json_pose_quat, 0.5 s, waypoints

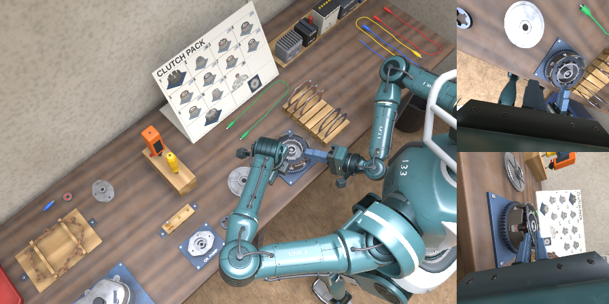R 372 46 77, 88 36 -29, 27 10 96, 8. L 382 192 144, -2 -20 -98, 32 -93 18, 0. Base. Camera 82 597 1328, 34 -27 -90, -68 -74 -4
{"right": {"position": [0.372, 0.046, 0.077], "rotation": [0.330, 0.449, 0.666, 0.496], "gripper": 0.008}, "left": {"position": [0.382, 0.192, 0.144], "rotation": [0.096, 0.982, 0.161, -0.028], "gripper": 0.000}, "base": [0.000, 0.000, 0.000]}

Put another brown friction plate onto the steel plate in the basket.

{"right": {"position": [0.359, 0.028, 0.127], "rotation": [0.260, 0.533, 0.702, 0.395], "gripper": 0.017}, "left": {"position": [0.382, 0.192, 0.145], "rotation": [0.096, 0.983, 0.157, -0.027]}}
